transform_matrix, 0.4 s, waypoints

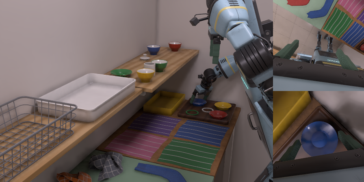R 299 -685 44, 27 -32 -91, -77 -64 -1, 110. L 313 189 542, 0 0 -100, 0 -100 0, 110. Base. Camera 451 1475 842, 11 -94 -33, -99 -12 0
right matrix: 0.580 -0.767 0.274 0.299 -0.698 -0.642 -0.318 -0.685 0.420 -0.006 -0.907 0.044; gripper: 0.110
left matrix: 1.000 0.000 0.000 0.313 0.000 -1.000 -0.001 0.189 0.000 0.001 -1.000 0.542; gripper: 0.110
base: 0.000 0.000 0.000

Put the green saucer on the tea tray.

right matrix: 0.680 -0.672 0.293 0.252 -0.619 -0.740 -0.262 -0.588 0.393 -0.003 -0.920 0.154
